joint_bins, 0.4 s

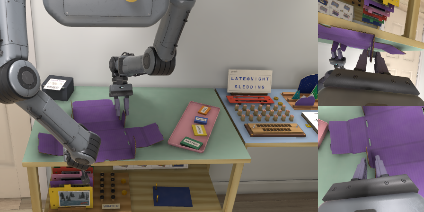R joints 4 -8 -11 64 -5 -102 16, 295 -106 51, -55 -3 -84, -5 100 0, 27. L joints -44 2 -45 66 55 29 24, 63 93 53, 87 4 -50, -5 100 0, 25. Torso joints 728. Base. Camera -1019 105 870, 83 -23 -50, -22 -97 8

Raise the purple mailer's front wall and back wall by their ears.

128 128 128 128 128 128 128 52 128 128 128 128 128 128 128 53 128 128 128 128
